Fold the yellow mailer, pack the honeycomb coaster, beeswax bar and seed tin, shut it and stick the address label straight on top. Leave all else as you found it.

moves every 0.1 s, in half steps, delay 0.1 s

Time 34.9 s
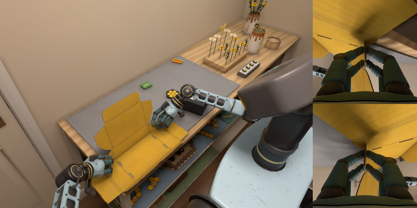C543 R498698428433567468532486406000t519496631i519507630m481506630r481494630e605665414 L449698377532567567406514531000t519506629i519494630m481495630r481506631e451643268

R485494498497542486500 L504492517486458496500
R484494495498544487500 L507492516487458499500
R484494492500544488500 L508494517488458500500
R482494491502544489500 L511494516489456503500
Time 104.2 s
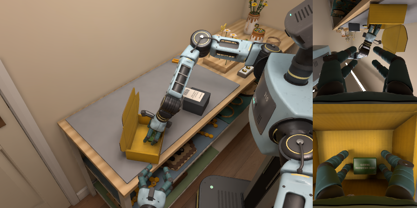C543 R493700416463593507519500598072t519456631i519544631m481543631r481456631e548614471 L499668347518517597402500518035t519526631i519474631m481474631r481526631e557629273

R511410528502508501500t500494500
R519436564503518502500
R526460599505530503500e536466555
R534480627508538503500
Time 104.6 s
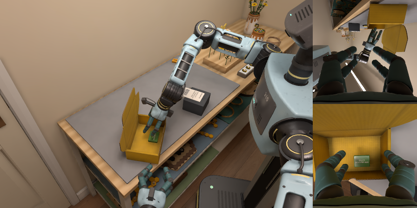C543 R494684421463592509523500597086t519449631i519551631m481551631r481449631e552606477 L499668347518517597402500518035t519526631i519474631m481474631r481526631e557629273

R538488639510542504500
R541492643510544504500
R541494643510544504500
R539494642510544504500e557496559
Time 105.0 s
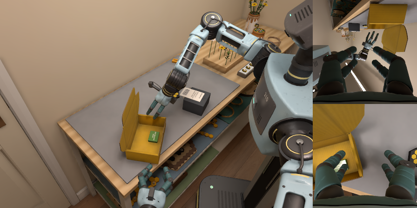C543 R500682444464591522545497589087t519449631i519551631m481551631r481449631e561602490 L499668348518517597402500518035t519526631i519474631m481474631r481526631e557629273

R541494643510544504500e561502557
R540494645511546505500e565520559
R540494645511546505500
R540494645510544504500e571538553
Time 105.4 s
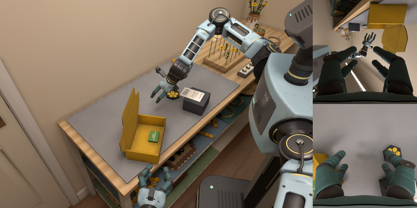C543 R507680469469588535567494574087t519449631i519552631m481551631r481449631e573602501 L499668347518517597402500518035t519526631i519474631m481474631r481526631e557629273

R540494645510544504500e569534545
R540494645511544505500
R540494645511546505500
R540494645511544505500e558526524
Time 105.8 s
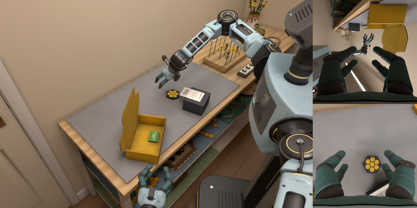C543 R513679495478586547585493553087t519449631i519552631m481551631r481449631e586608510 L499668348518517597402500518035t519526631i519474631m481474631r481526631e557628273

R540494645511544505500e549526519
R540494645511544505500
R540492645511546505500
R540494645510544504500
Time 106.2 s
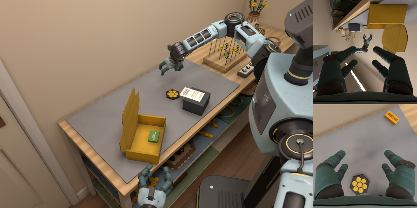C543 R520678520489582556596493528087t519449631i519551631m481551631r481449631e596612514 L499668348518517597402500518035t519526631i519474631m481474631r481526631e557629273

R540492645510544504500
R540492645511544505500
R540492645511544505500
R540492645511544505500
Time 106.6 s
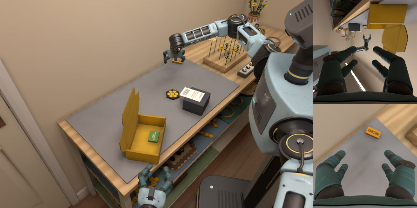C543 R527677546504579561600495501087t519449631i519551631m481551631r481449631e600614515 L499668348518517597402500518035t519526631i519474631m481474631r481526631e557629273

R540492645511544505500e466498491
R540492645511544505500
R536490635511540505500
R526492591510528504500
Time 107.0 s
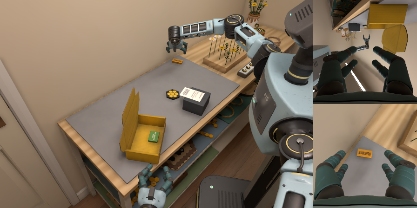C543 R534676571519577562597498474087t519449631i519551631m481551631r481449631e594615514 L499668348518517597402500518035t519526631i519474631m481474631r481526631e557629273

R515494544
R506496513
hold
hold
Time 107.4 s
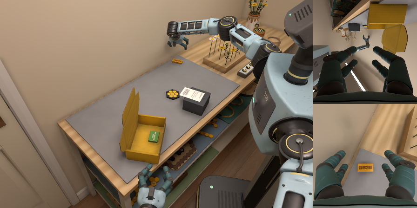C543 R537675583525575562593500462087t519449631i519551631m481551631r481449631e588616512 L499668348518517597402500518035t519526631i519474631m481474631r481526631e557629273

R503540499
R503580499
R503610499
R502612501
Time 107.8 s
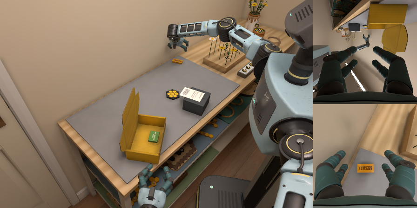C543 R537681583525574562593500462087t519449631i519551631m481551631r481449631e587618511 L499668348518517597402500518035t519526631i519474631m481474631r481526631e557629273

R503596499
R504572498
R504540498
R504516498
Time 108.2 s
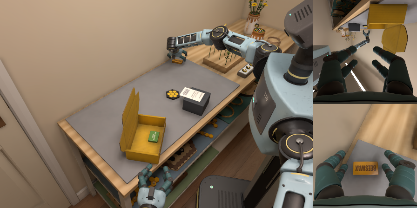C543 R537699584525574562593500462087t519449631i519551631m481551631r481449631e581627508 L499668348518517597402500518035t519526631i519474631m481474631r481526631e557629273

hold
Rt500506500i500494500m500495500r500506500
R501498498t500512500i500488500m500489500r500512500
Rt500512500i500488500m500489500r500512500
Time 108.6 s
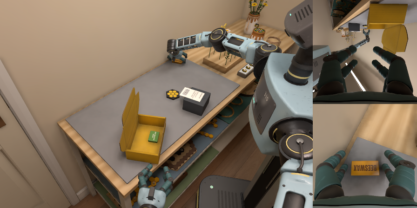C543 R538701584525574562593500462085t519450631i519551631m481550631r481449631e580629507 L499668348518517597402500518035t519526631i519474631m481474631r481526631e557629273

Rt500503500i500495500m500495500r500505500
Rt500514498i500478497m500478497r500522497
Rt500525495i500462491m500461491r500539491
Rt500528493i500459486m500455486r500544486
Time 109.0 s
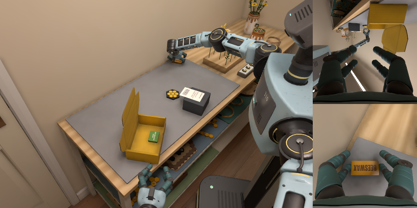C543 R537701584525574562593500462060t519462631i519538631m481541631r481459631e580629507 L499668348518517597402500518035t519526631i519474631m481474631r481526631e557629273

Rt500491502i500513502m500497500r500503500
Rm500496500
hold
Rt500493500m500494500r500505500
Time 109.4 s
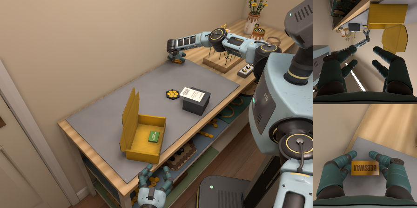C543 R537701584525574562593500462038t519470631i519524630m481541631r481459631e580629507 L499668348518517597402500518035t519526631i519474631m481474631r481526631e557629273

Rm500493500r500506500
Rr500507500
Rm500492500r500508500
Rm500491500
Rr500509499
Rm500490499r500510499
hold
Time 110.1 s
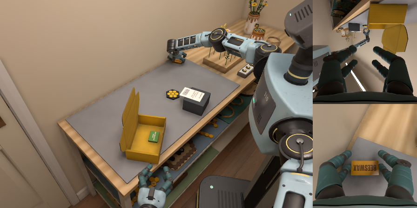C543 R537701584525574562593500462058t519463631i519537631m481541631r481459631e580629507 L499668348518517597402500518035t519526631i519474631m481474631r481526631e557629273

Rm500489499r500511499
Rm500488499
Rr500512499
Rm500487499r500513499
hold
R502496497m500486499r500514499
Rm500485499
Rr500515499
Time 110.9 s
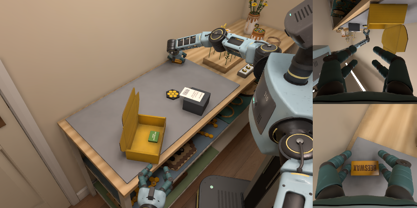C543 R537701583525574562593500462058t519463631i519537631m481541631r481459631e580629507 L499668348518517597402500518035t519526631i519474631m481474631r481526631e557629273

Rm500484498r500516499
hold
Rm500483498r500517499
R503486495500498500500
R502464489m500483498r500518498
R499450464500490500500m500482498r500519498
R495454424500478500500
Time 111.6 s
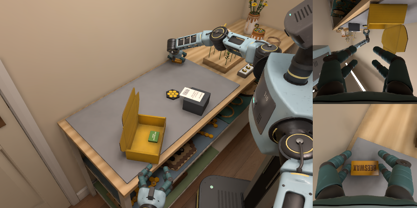C543 R537699583525574562593500463058t519463631i519537631m481540631r481459631e582626509 L499668348518517597402500518035t519526631i519474631m481474631r481526631e557629273

R491462389500468500500m500481498r500520498
R488468368500462500500
R487472362500460500500m500480498r500521498
R486474359498460499500r500522497
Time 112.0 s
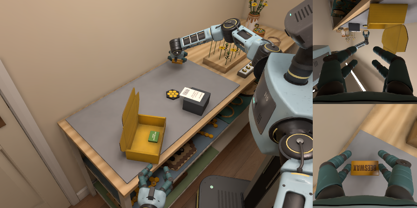C543 R535691566514574566598500479058t519463631i519537631m481540631r481459631e596619514 L499668348518517597402500518035t519526631i519474631m481474631r481526631e557629273

R486474359498460499500m500479497
R488474361498460499500r500522497
R488474361498460499500m500478497r500523497
R488474361498460499500m500477497
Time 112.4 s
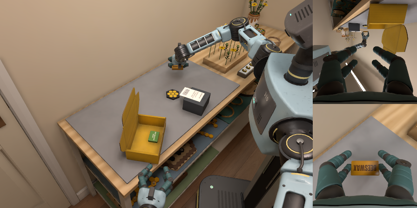C543 R532687542497574567600500504058t519463631i519537631m481540631r481460631e605619516 L499668348518517597402500518035t519526631i519474631m481474631r481526631e557629273

R485476361498460499500r500524496
R480478362500460500500m500476496
R473482365500458500500e454488490
R466486366498458499500m500475496r500525496e439482488
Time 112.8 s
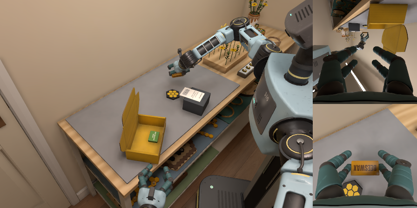C543 R529682517481574565596500528058t519463631i519537631m481540631r481460631e604618516 L499668348518517597402500518035t519526631i519474631m481474631r481526631e557629273

R457490368498458499500
R451494371498460499500m500474496r500526495
R444498371498460499500
R441500371498458499500m500473495
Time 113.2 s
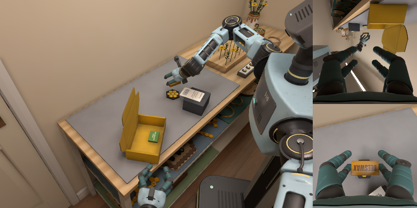C543 R521680494465574558586500552058t519463631i519537631m481540631r481460631e592616513 L499668348518517597402500518035t519526631i519474631m481474631r481526631e557629273

R441500371497458501500r500527495e411490454
R440500373497458501500m500472495e412490445
R440500373497458501500e417492441
R438500372500458500500m500471495r500528494e422496440
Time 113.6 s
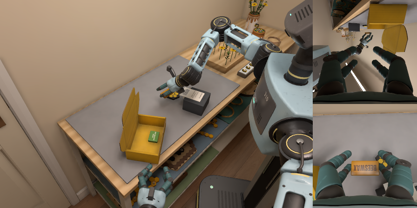C543 R510680471452574547570500571058t519463631i519537631m481540631r481460631e576614505 L499668348518517597402500518035t519526631i519474631m481474631r481526631e557629273

R438500372500458500500e427490436
R438500372497456501500m500470494r500529494e433490430
R440500373497456501500e440494430
R440500373497458501500m500469494e446500428
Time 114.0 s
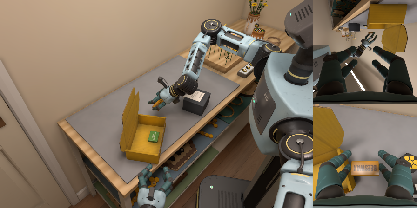C543 R498680448442574534551499586058t519463631i519537631m481540631r481460631e562612494 L499668347518517597402500518035t519526631i519474631m481474631r481526631e557628273

R439500375499458502500r500530494
R437498374499458502500m500468493r500530493
R451498397497464501500
R472498438497478501500r500531493
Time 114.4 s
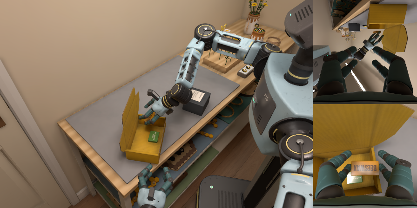C543 R487680426436574519527499596058t519463631i519537631m481540631r481460631e553613480 L499668347518517597402500518035t519526631i519474631m481474631r481526631e557629273

R491500476m500467493
hold
Rm500466492r500532492
hold
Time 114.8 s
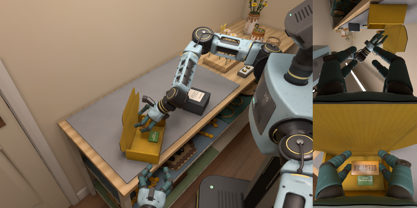C543 R483680418434574512518500598058t519463631i519537631m481540631r481460631e550613476 L499668347518517597402500518035t519526631i519474631m481474631r481526631e557628273

Rm500465492
Rr500533492
R502500504m500464491
hold
Rm500463491
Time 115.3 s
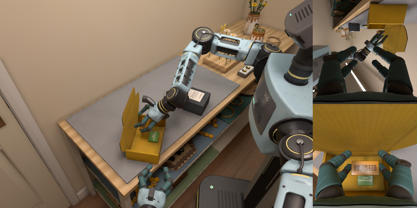C543 R483681418434574512518500598058t519463631i519537631m481540631r481460631e550614476 L499668347518517597402500518035t519526631i519474631m481474631r481526631e557629273

Rr500534492
R502498501r500534491
Rm500462490
R502504501r500535491
R502530501
R502558501m500461490
R502578501m500461489r500536490
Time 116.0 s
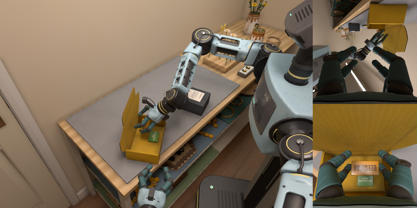C543 R483684418434574512518500598058t519463631i519537631m481540631r481460631e550615476 L499668347518517597402500518035t519526631i519474631m481474631r481526631e557629273

R503580502m500460489
R503570502
R503554502t500493500i500507500m500465492r500531493
R503532502t500488500i500512500m500471495r500526496
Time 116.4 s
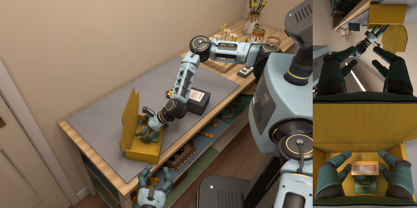C543 R483697418434574512518500598059t519463631i519537631m481540631r481460631e549622474 L499668347518517597402500518035t519526631i519474631m481474631r481526631e557629273

Rm500472496r500524497
Rm500474497r500522498
Rm500476497r500521498
Rm500478498r500520498
Rm500480498r500519498
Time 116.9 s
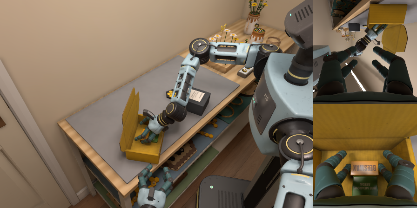C543 R483700418434574512518500598082t519451631i519549631m481539632r481458632e549625473 L499668347518517597402500518035t519526631i519474631m481474631r481526631e557629273

Rm500482499r500518499
Rm500484499r500517499
Rm500485499r500515499
Rm500487499r500514499
Rm500489499r500512500
Rm500491499r500511500
Rm500493499r500509500
Rm500494499r500508500
Rm500495500r500506500
Rm500497500r500505500
Rm500498500r500503500
Rm500499500r500502500
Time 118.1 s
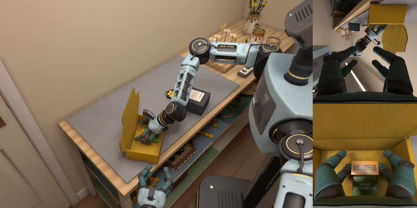C543 R483700418434574512518500598082t519451631i519549631m481541632r481458632e549625473 L499668347518517597402500518035t519526631i519474631m481474631r481526631e557629273

Rm500501500r500501500
Rm500502500r500499500
Rm500503499r500497499
Rm500503499r500496499
Rm500505499r500494499
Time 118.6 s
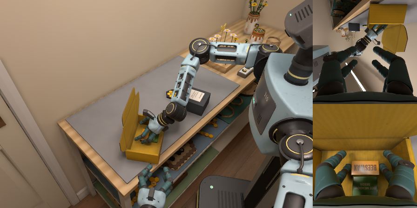C543 R483700418434574512518500598082t519451631i519549631m481544631r481457631e549625473 L499668347518517597402500518035t519526631i519474631m481474631r481526631e557629273

Rm500504500r500495500
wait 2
Rm500501500
R502494501
R502462501e499476502
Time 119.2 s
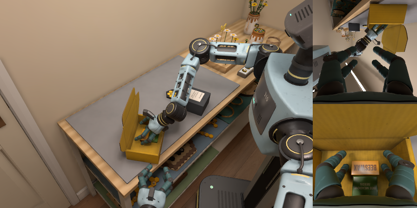C543 R483700418434574512518500598082t519451631i519549631m481549631r481451631e549625473 L499668347518517597402500518035t519526631i519474631m481474631r481526631e557629273

R503428502t500495500i500505500m500505500r500495500e501454510
R509406508
R521408520499502497500
R545428545498506492500
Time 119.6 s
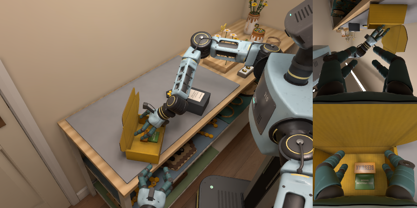C543 R484688418434574512518500598090t519447631i519553631m481552631r481448631e550618475 L499668347518517597402500518035t519526631i519474631m481474631r481526631e557629273

R570452574496512488500
R588468593495514485500m500501500
R597476602495516485500
R596480607495516485500
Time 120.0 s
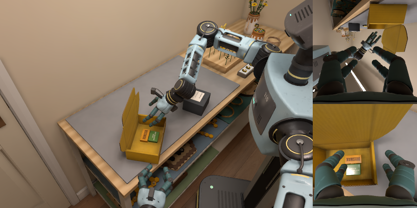C543 R495679431440579514524502597091t519446631i519553631m481554631r481447631e557612487 L499668347518517597402500518035t519526631i519474631m481474631r481526631e557629273

R591486611496516483500e594488587
R578494617496516483500e603494581
R565502623496518483500e607504571
R549514629496518483500e607514559
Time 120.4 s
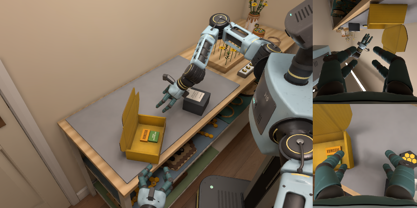C543 R511677451448584516533502594091t519446631i519553631m481554631r481447631e574609504 L499668347518517597402500518035t519526631i519474631m481474631r481526631e557629273

R539522635494518482500e606520549
R528526640494516482500
R522528643495516485500
R519530644495516485500
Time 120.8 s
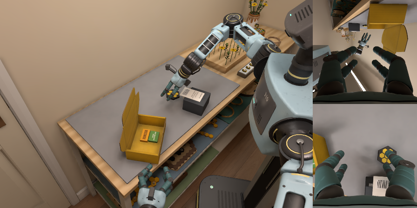C543 R517681474459589518543502590091t519446631i519553631m481554631r481447631e593613513 L499668348518517597402500518035t519526631i519474631m481474631r481526631e557629273

R518530634497516486500
R514520591497512489500
R508510545
hold
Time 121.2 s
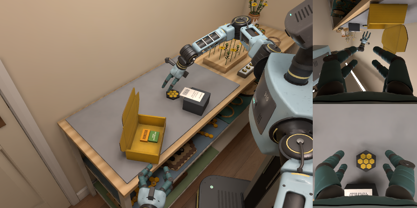C543 R520686495467593518550501587091t519446631i519553631m481554631r481447631e605617516 L499668348518517597402500518035t519526631i519474631m481474631r481526631e557629273

hold
hold
hold
hold
R503528499t500503501i500497501m500496501r500504501
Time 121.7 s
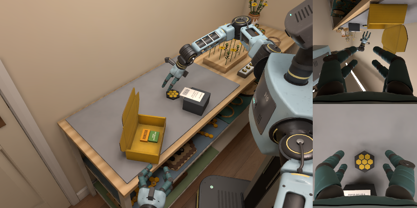C543 R520686496468593518550500586091t519446631i519553631m481554631r481447631e606617516 L499668348518517597402500518035t519526631i519474631m481474631r481526631e557629273

R504558498500498500500t500512501i500484501m500483501r500517501
R504574498t500504501i500495501m500495501r500505501
R504568498t500512500i500481500m500481500r500518500e478506498
R503556499t500496499i500506499m500506499r500493499e480506497
